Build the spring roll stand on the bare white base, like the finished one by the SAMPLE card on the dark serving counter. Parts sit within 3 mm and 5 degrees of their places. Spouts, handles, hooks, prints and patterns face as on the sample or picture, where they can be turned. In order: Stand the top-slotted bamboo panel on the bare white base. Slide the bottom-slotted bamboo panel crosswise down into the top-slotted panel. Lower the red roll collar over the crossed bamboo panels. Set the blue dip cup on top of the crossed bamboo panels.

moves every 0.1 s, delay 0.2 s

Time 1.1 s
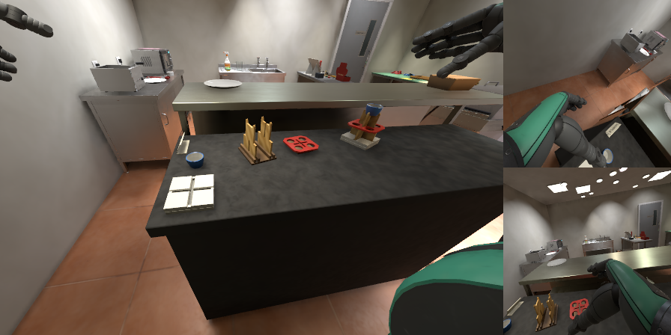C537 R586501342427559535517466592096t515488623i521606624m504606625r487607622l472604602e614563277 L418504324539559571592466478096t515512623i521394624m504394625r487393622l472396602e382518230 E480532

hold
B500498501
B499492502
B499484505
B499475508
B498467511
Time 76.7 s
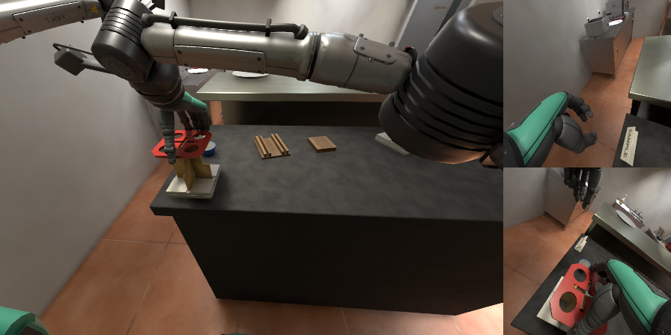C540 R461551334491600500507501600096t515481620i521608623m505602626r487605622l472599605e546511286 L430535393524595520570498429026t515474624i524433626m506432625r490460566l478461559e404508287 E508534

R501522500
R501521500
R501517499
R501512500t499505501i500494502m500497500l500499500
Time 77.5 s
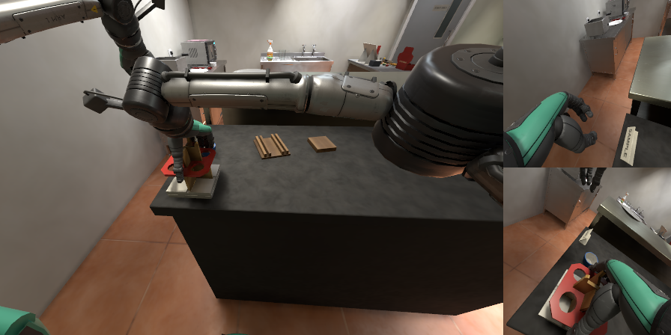C540 R462563335491600500507501600096t516479619i521608623m505602626r487605622l472599605e548517289 L430535393524595520570498429026t515474624i524433626m506432625r490460566l478461559e404508288 E508534

Rt500498498i500503498m500502500r500503499
Rt499496497i500509495m500507497r500507496l500504497
Rt497494495i500512492m500513493r500511493l500514490
R500500500t496496496i500511492m500512493r500509495
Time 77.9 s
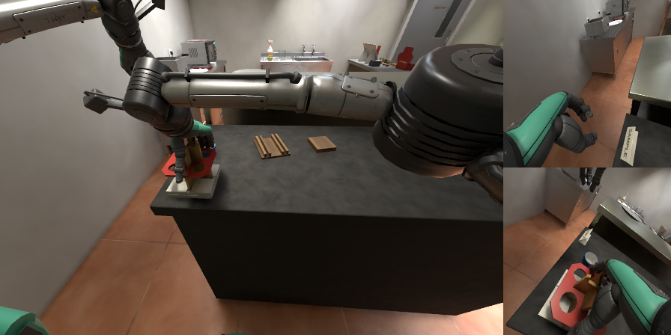C540 R462563335491600500507501600096t516475617i521610622m505605626r487608621l472601604e548517288 L430535393524595520570498429026t515474624i524433626m506432625r490460566l478461559e404508288 E508534

R500500500t498497496i500508494r500506497
Rt500500498i500502497r500502499l499504497
Rt502500499i500497500l499503498
Ri500496502m499500500
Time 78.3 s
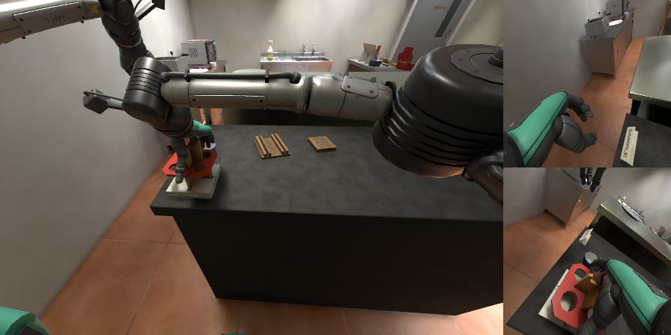C540 R462563335491600500507501600096t513469611i521621615m505618618r487618615l473613596e548517288 L430535393524595520570498429026t515474624i524433626m506432625r490460566l478461559e404508288 E508534

Rt501499500
Rt500499499
Rt500498498
Rt500498498
Rt500498499
Rt500498499
Rt499498499
Rt499498499
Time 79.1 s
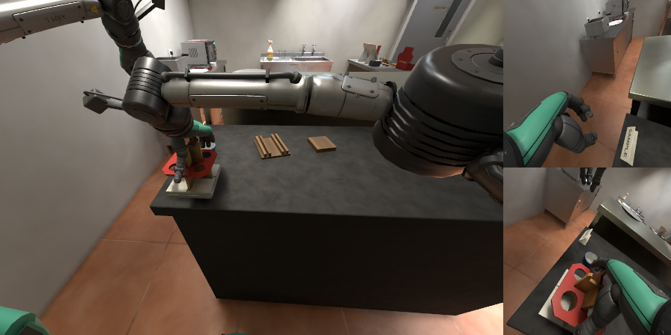C540 R462563335491600500507501600096t514466608i521617617m504618618r487619615l472614595e548517288 L430535393524595520570498429026t515474624i524433626m506432625r490460566l478461559e404508288 E508534

hold
hold
hold
Rt499500500
hold
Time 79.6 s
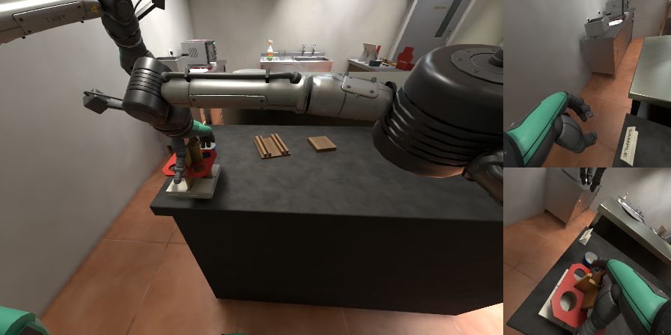C540 R462563335491600500507501600096t512464608i521617617m504618618r487619615l472614595e548517288 L430535393524595520570498429026t515474624i524433626m506432625r490460566l478461559e404508287 E508534

Rt498500499
hold
hold
Rt501500500
Rt502500500
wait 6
Rt501500499
hold
hold
hold
Rt499500500
hold
hold
hold
hold
hold
Rt499499500
hold
hold
Rt498500500
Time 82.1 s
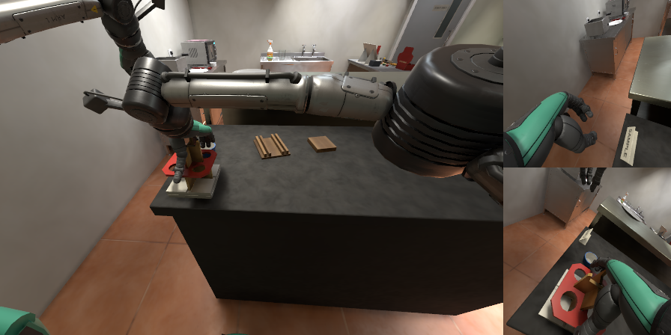C540 R462563335491600500507501600096t513463606i521617617m504618618r487619615l472614595e548517288 L430535393524595520570498429026t515474624i524433626m506432625r490460566l478461559e404508288 E508534

Rt498500499
Rt499500499
Rt499500499
Rt501500499
Rt502500499
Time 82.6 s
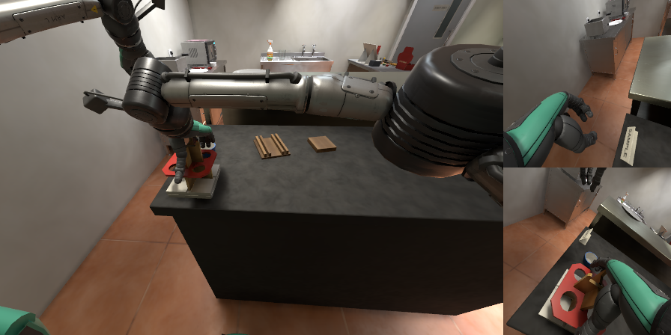C540 R462563335491600500507501600096t511463605i521617617m504618618r487619615l472614595e548517288 L430535393524595520570498429026t515474624i524433626m506432625r490460566l478461559e404508288 E508534

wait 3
Rt502499499
hold
hold
Rt501498499
hold
Rt500499498
Rt499499498
Rt498499498
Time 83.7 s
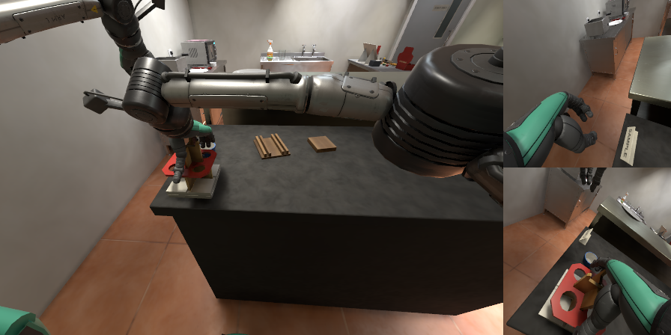C540 R462563335491600500507501600096t514463606i521617617m504618618r487619615l472614595e548517288 L430535393524595520570498429026t515474624i524433626m506432625r490460566l478461559e404508287 E508534

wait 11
Rt501499499
hold
hold
hold
hold
hold
hold
hold
hold
R500498500t500499499e500497499
R500495500e499493498
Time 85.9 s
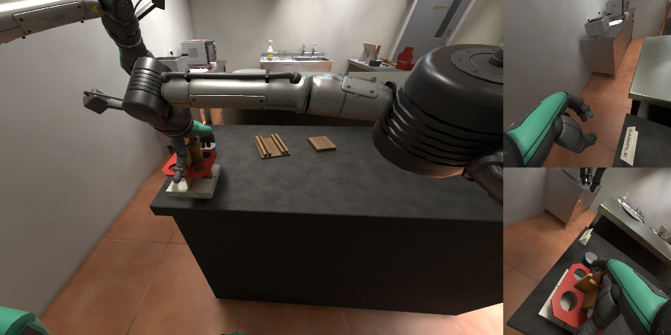C540 R462563335491600500507501600096t513463605i521617617m504618618r487619615l472614595e548517288 L430535393524595520570498429026t515474624i524433626m506432625r490460566l478461559e404508287 E508534

R500488500e499493498
R500480500t500500501e499491497
R500469500t501507508
R500461500t502511510
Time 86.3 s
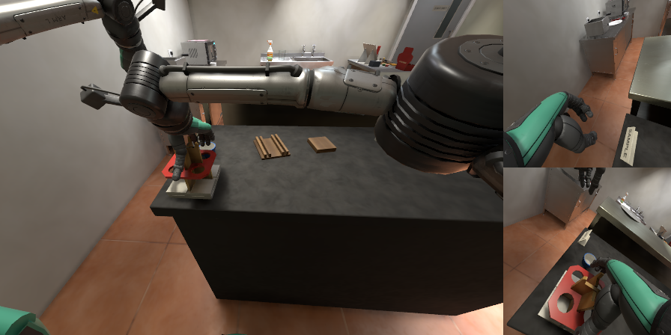C540 R462559335491600500507501600096t513463605i521617617m504618618r487619615l472614595e547514288 L430535393524595520570498429026t515474624i524433626m506432625r490460566l478461559e404508287 E508534

R502456503500499502500e500481493
R506460508499499504500t501502501i500498502m500497502r500497502l500497502e506479492
R515475520499497510500t500504502i500492505m500492505r500491505l500492506e523493499
R523493530499495515500t500510506i500488507m500488507r500487507l500489508e538511506
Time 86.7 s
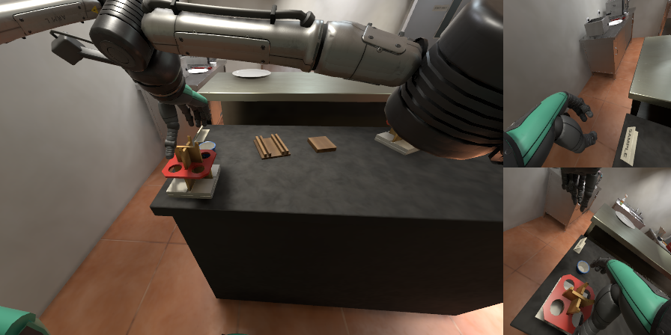C540 R462545335489599499506501600096t515473614i521617617m504618618r487619615l472614595e547509286 L430535393524595520570498429026t515474624i524433626m506432625r490460566l478461559e404508287 E508534

R526509536499494519500t500511507i500487506m500488505r500488505l500489507e543524510
R522514536499494520500t500510506i500487504m500488503r500489502l500490505
R517518534499494520500t500508504i500489502m500489501r500489500l500492504
R513522532499494519500t500509504m500489500r500490500l500498501
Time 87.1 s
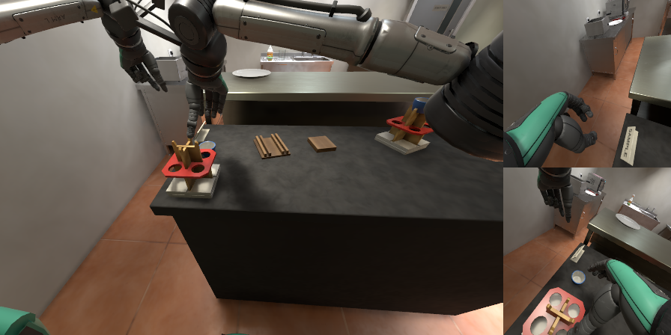C540 R470543347469595497499503600096t515482620i521604624m504605625r487605621l472600604e559511287 L429535393524595520570498429026t515474624i524433626m506432625r490460566l478461559e404508287 E508534

R510527530499494519500t500512503i500496500m500496500r500494500l500498501
R507531529499494520500t500511502i500496500m500496500r500497500
R504535528499494520500t500506501
R503535527499494518500t500503500
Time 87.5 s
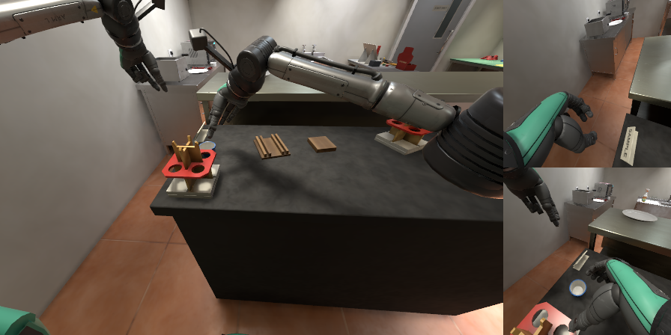C540 R474552360446584492489503599085t515494625i521595626m504594626r487594621l472595607e570526289 L430535393524595520570498429026t515474624i524433626m506432625r490460566l478461559e404508288 E508534

R501530521499496515500t500502500
R500522515500497511500
R499511507500499506500i500501500e497511499
Rt500502500i500498500m500499500
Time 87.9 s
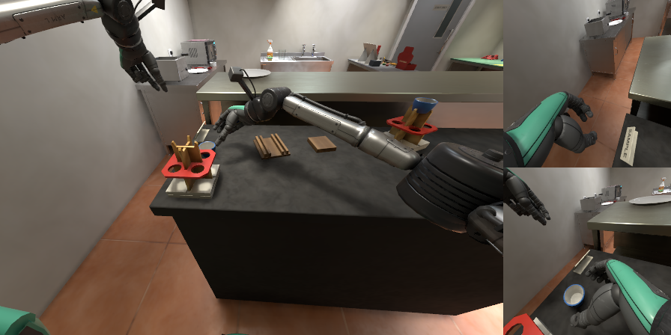C540 R475564370429569486481501598078t515499625i521592626m504592626r487593621l473594607e570543289 L430535393524595520570498429026t515474624i524433626m506432625r490460566l478461559e404508287 E508534

Rt500499500i500500499m500500499
Rt500499500i500501500
Rt500504500i500498500m500499500
R500500500t500498499i500501500m500501500
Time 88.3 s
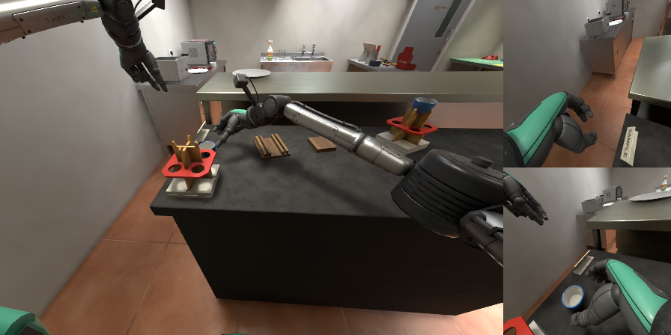C540 R475566371426566486481500598078t515499625i521592625m504592625r487593621l473594607e569545290 L430535393524595520570498429026t515474624i524433626m506432625r490460566l478461559e404508287 E508534

Rt500495499i501505500m500503500r500492500l500498501
Rt500490499i502509500m501508500r501468491l502480503
Rt500490499i502508500m502511500r502451468l506453491
Rt500492499i502508499m502511500r502458452l507447465
Rr501480457l503469452
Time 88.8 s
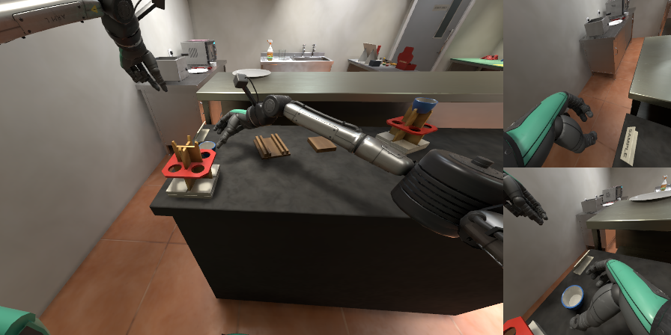C540 R475566371427566486481500598093t515492624i523600625m505599625r488560610l475570610e569545289 L430535393524595520570498429026t515474624i524433626m506432625r490460566l478461559e404508287 E508534

Rr501496477l500492465
Ri500501500l499503486
Rr501500498l501500497
R497502499t500510501i500495501m500494500r500500498l501500497
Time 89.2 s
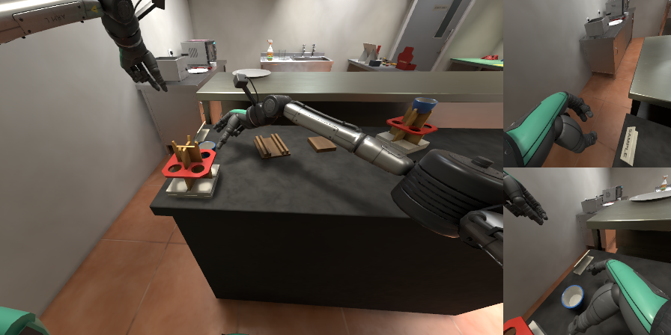C540 R475566371427566486481500598096t515488623i524605624m506606625r490540568l478539563e569545289 L430535393524595520570498429026t515474624i524433626m506432625r490460566l478461559e404508287 E508534

R491508497t500515501i500490501m500488500l501500497
R490510496t500515501i500489500m500488500
R494506498t500505500m500488500
R493505498t500504500i500494499m500495500
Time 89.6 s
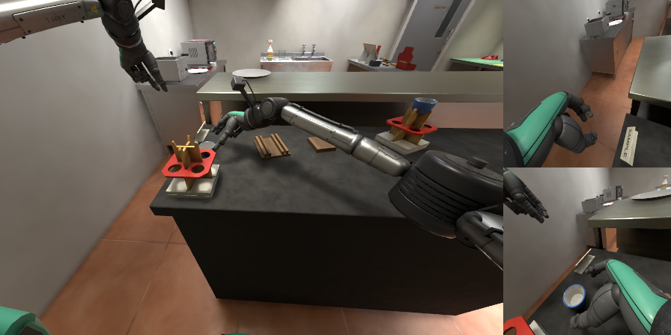C540 R472569370427566486481500598078t515502624i523594626m506595625r490540566l479539560e568546290 L430535393524595520570498429026t515474624i524433626m506432625r490460566l478461559e404508287 E508534

R486512496m500495500
R482517495t500507500i500499500m500499500
R484515497t500501500i500499500m500498500
R490509498
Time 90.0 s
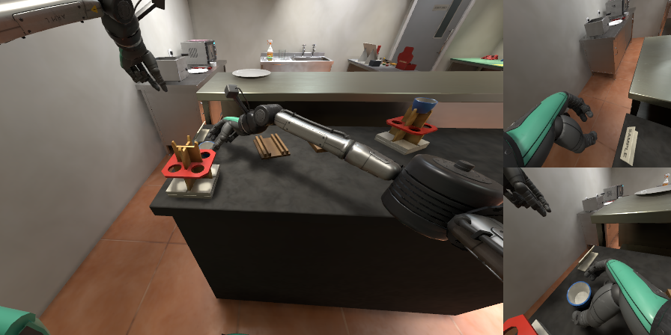C540 R467573369427566485481500598068t515506624i523589625m506589625r490540566l479539560e565548290 L430535393524595520570498429026t515474624i524433626m506432625r490460566l478461559e404508287 E508534

hold
R499500499
hold
Rt500505500i500495500m500495500
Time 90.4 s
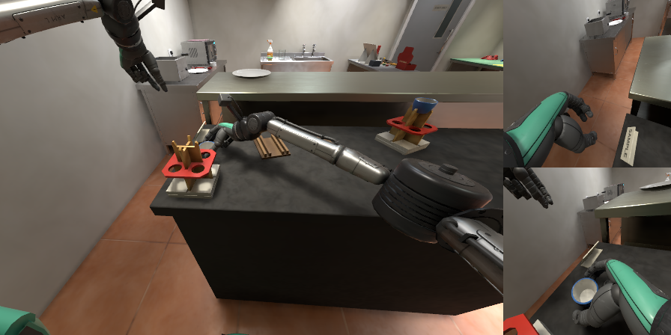C540 R465575369427566486481500598067t515506624i523588625m506588625r490540566l479539560e563549290 L430535393524595520570498429026t515474624i524433626m506432625r490460566l478461559e404508287 E508534

hold
Rt500505500i500495500m500495500
Rt500505500i500495500m501495500
Ri500495500m501495500
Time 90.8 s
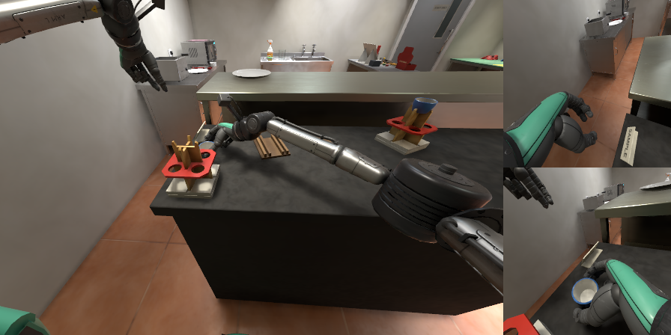C540 R465575369427566486481500598058t515510624i523583625m506583625r490540566l479539560e563549290 L430535393524595520570498429026t515474624i524433626m506432625r490460566l478461559e404508287 E508534

Rt500504500i500495500m500495500
Rt500504500i500495500m500495500
Rt500504500i500495500m500495500
Rt500499500i500501500m500495500
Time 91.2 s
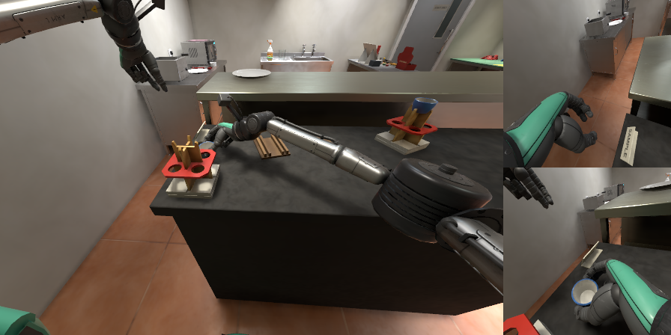C540 R465575369427566486481500598048t515515624i523578625m506577625r490540566l479539560e563549290 L430535393524595520570498429026t515474624i524433626m506432625r490460566l478461559e404508287 E508534

Rt500503500i500499500m500499500
Rt500509499i500497499m500498499r500501498l500501498
Rt501515498i500493499m500496498r500500497l501500497
Rr500500497l501500497
Rt501514498i499493499m500493498r500500497l501500497
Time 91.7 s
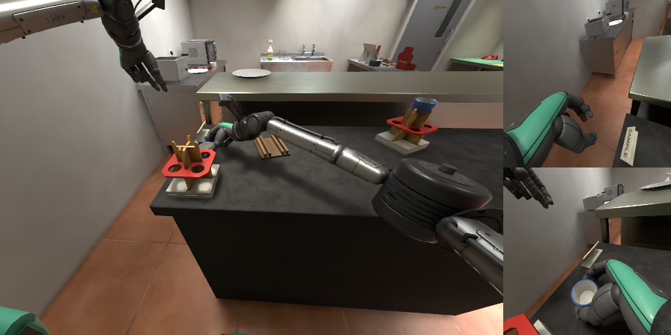C540 R465575369427566486481500598046t515515624i524577625m507576625r490540565l479539559e563549290 L430535393524595520570498429026t515474624i524433626m506432625r490460566l478461559e404508287 E508534

Rt501513498r500500497
Rr500500497l500500498
Rr500500497l500500498
R500498500
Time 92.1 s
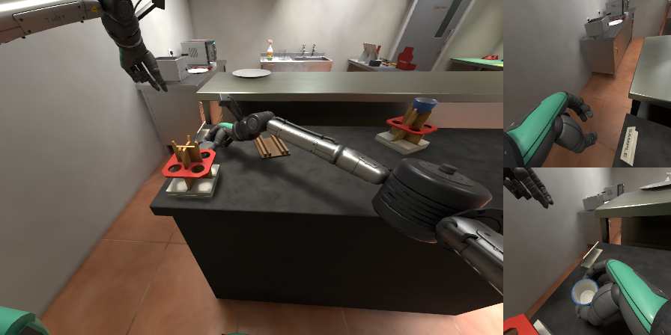C540 R465575369427566486481500598044t515516624i523576625m507575625r490540560l479539555e563549290 L430535393524595520570498429026t515474624i524433626m506432625r490460566l478461559e404508287 E508534

R500489500r500501498l500501498
R500478499500499500500
R500466495500496500500
R500457491500492500500r500501499l500501499e500481502
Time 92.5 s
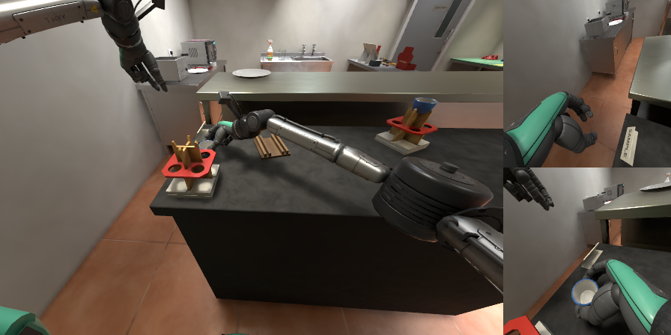C540 R465571369427566485481500598044t515516624i523576625m507575625r490540558l479540553e563547290 L430535393524595520570498429026t515474624i524433626m506432625r490460566l478461559e404508287 E508534

R499449487501488500500e498478502
R498446484501486500500e495477502
R497446479500485500500m499493499r499501499l500501499
R498449475500484500500
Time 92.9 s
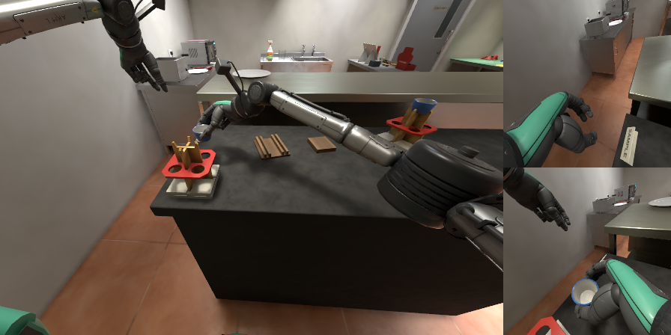C540 R464553364429566475467499594044t515516624i523576625m507575625r490541557l478541552e562540291 L430535393524595520570498429026t515474624i524433626m506432625r490460566l478461559e404508288 E508534

R497461465500483500500
R497475455500483500500r500501499
R496488450500484500500
R497496451499486500500e516505498
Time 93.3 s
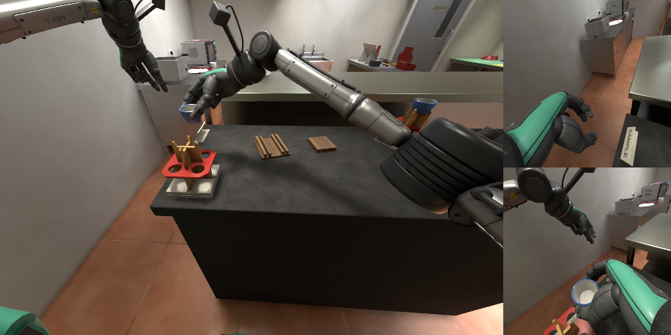C540 R463537349437567460446499584044t515516624i523576625m506575625r490542556l478542551e562535291 L430535393524595520570498429026t515474624i524433626m506432625r490460566l478461559e404508287 E508534

R498506463499490500500
R499511478499494500500
R499510491
hold
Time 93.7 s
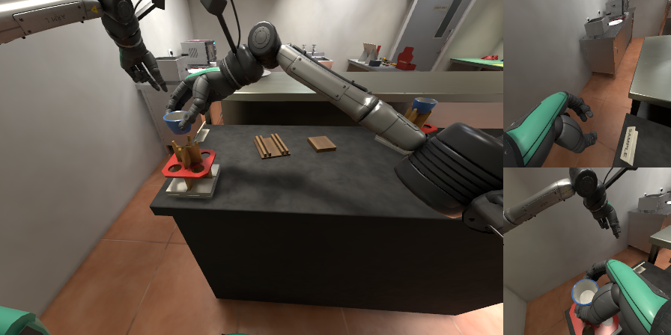C540 R462537334443567452435499576044t515516624i523576625m506575625r490543556l478542551e567537291 L430535393524595520570498429026t515474624i524433626m506432625r490460566l478461559e404508288 E508534

hold
hold
hold
hold
hold
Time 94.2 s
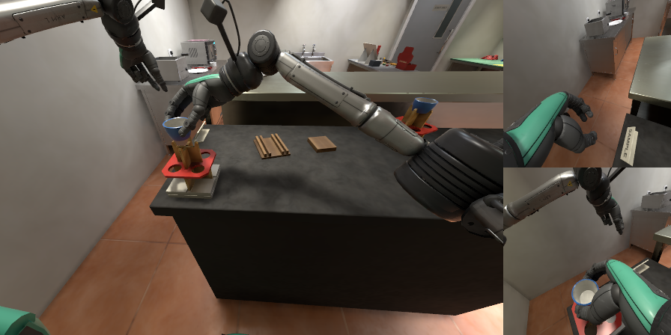C540 R462538333444567451434500575044t515516624i523576625m506575625r490543556l478542551e568538290 L430535393524595520570498429026t515474624i524433626m506432625r490460566l478461559e404508287 E508534

hold
R501505501502500499500
R501510502503500498500
R501513502
R501512501
R500510500501500500500
R500508500
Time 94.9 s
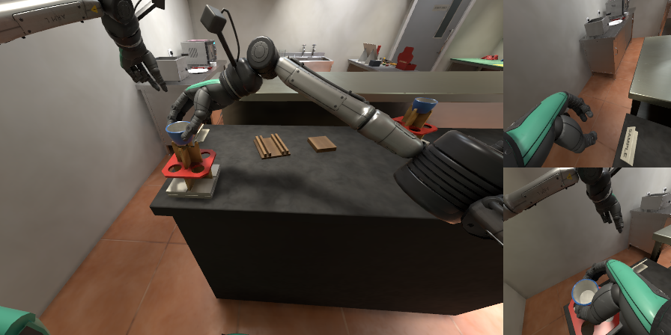C540 R463542334445569453434499575044t515516624i523576625m506575625r490543556l478542551e568540290 L430535393524595520570498429026t515474624i524433626m506432625r490460566l478461559e404508287 E508534

hold
hold
hold
hold
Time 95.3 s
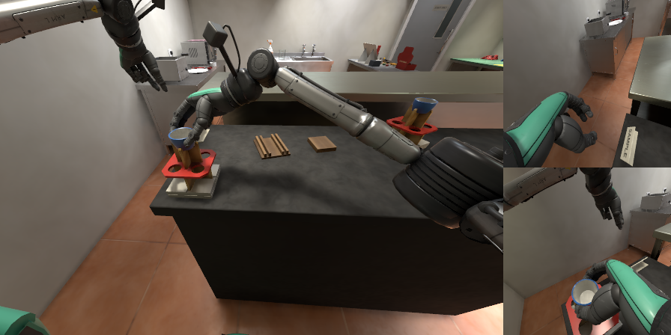C540 R463545334445569453434498575044t515516624i523576625m506575625r490543556l478542551e568541290 L430535393524595520570498429026t515474624i524433626m506432625r490460566l478461559e404508287 E508534

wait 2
Rt500507499i500496500m500497499
Rt501500500i500499500m500499500
Rt500499500i500501500m500501500
Rt500499500i500502500m500502500
Rt500499500i500503500m500503500
Rt500498500i500503500m500503500
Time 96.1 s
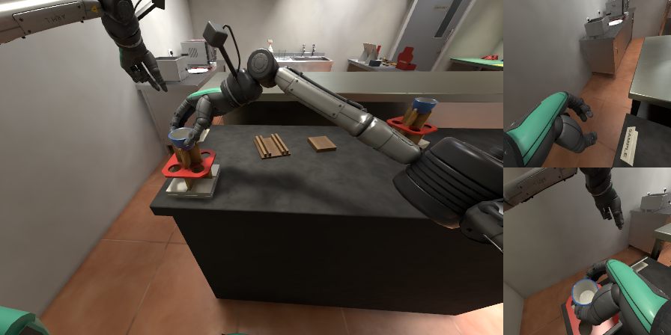C540 R463545334445569453434498575048t515514624i523578625m506577625r490543556l478542551e569541290 L430535393524595520570498429026t515474624i524433626m506432625r490460566l478461559e404508287 E508534

Rt500492500i500508500m500509500r500500503l501498502
Rm500509500r500499503l500499503
Rr500498507l501498506
Ri500502500r500500504l500499504
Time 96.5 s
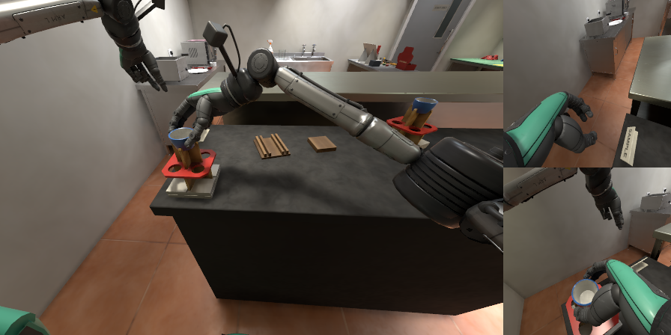C540 R463545334445569453434498575062t515508624i523585625m506585625r490542558l478541553e568541290 L430535393524595520570498429026t515474624i524433626m506432625r490460566l478461559e404508287 E508534

Rr500499503
Rr500500502l500500502
R502497502
R506492505r500500502
R511486509r500500502l501500501
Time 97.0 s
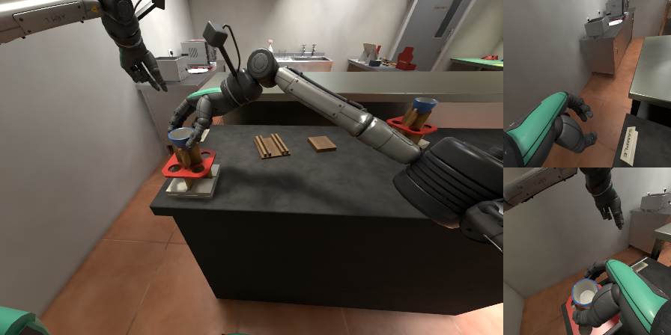C540 R463545334445569453434498575066t515506624i523587625m506587625r490541563l478540557e568541290 L430535393524595520570498429026t515474624i524433626m506432625r490460566l478461559e404508287 E508534

R515481512
R518478508
R521477500r500499501l500499501
R524476492
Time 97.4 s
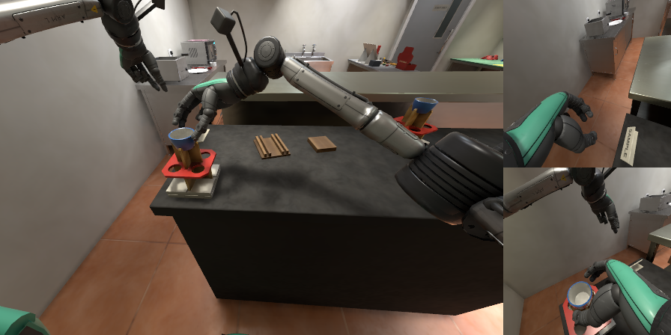C540 R467539338445569453434498575066t515506624i523587625m506587625r490541565l479540559e569538290 L430535393524595520570498429026t515474624i524433626m506432625r490460566l478461559e404508287 E508534

R526476485e524491494
R523479483
R517484486
R510491491499500500500
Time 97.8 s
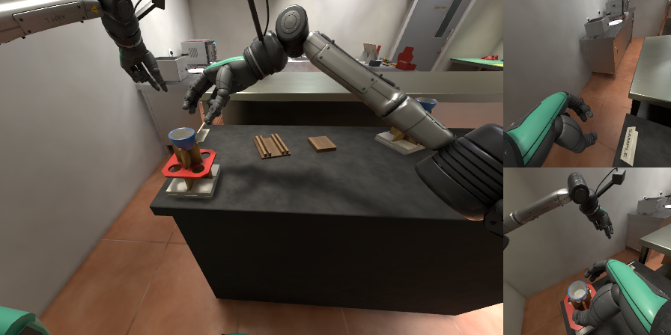C540 R477530334445569454434498575066t515506624i523587625m506587625r490540566l478539560e578535288 L430535393524595520570498429026t515474624i524433626m506432625r490460566l478461559e404508287 E508534

hold
R501499499
hold
hold
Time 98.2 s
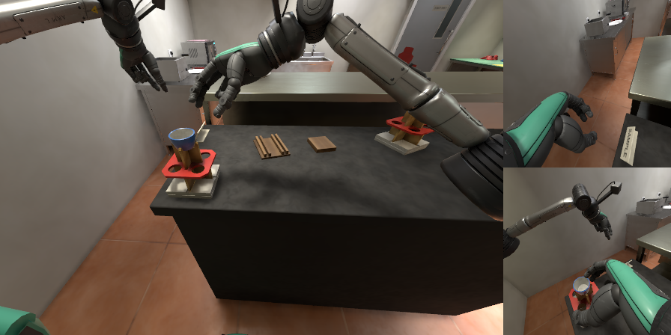C540 R481527331445569453434498575066t515506624i523587625m506587625r490540566l478539560e580534287 L430535393524595520570498429026t515474624i524433626m506432625r490460566l478461559e404508287 E508534

hold
hold
hold
hold
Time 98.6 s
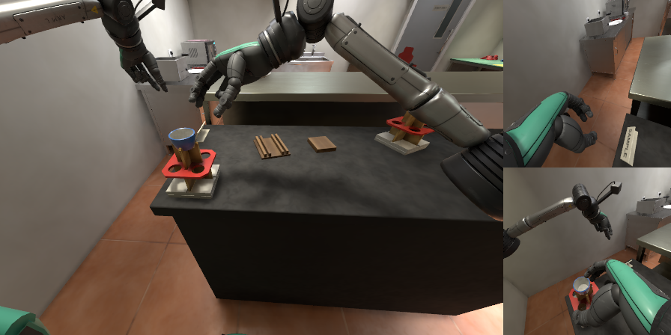C540 R481527331445569453434498575066t515506624i523587625m506587625r490540566l478539560e580534287 L430535393524595520570498429026t515474624i524433626m506432625r490460566l478461559e404508287 E508534

hold
hold
hold
hold
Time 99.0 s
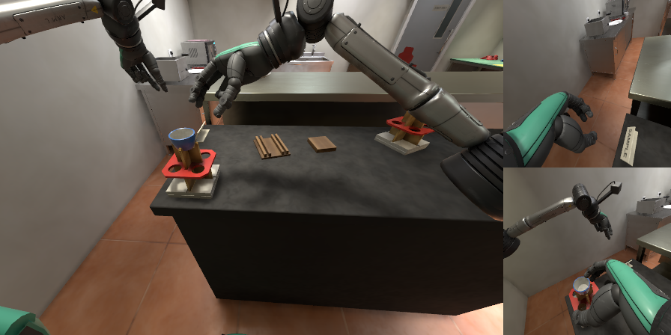C540 R481527331445569453434499575066t515506624i523587625m506587625r490540566l478539560e580534287 L430535393524595520570498429026t515474624i524433626m506432625r490460566l478461559e404508287 E508534

done
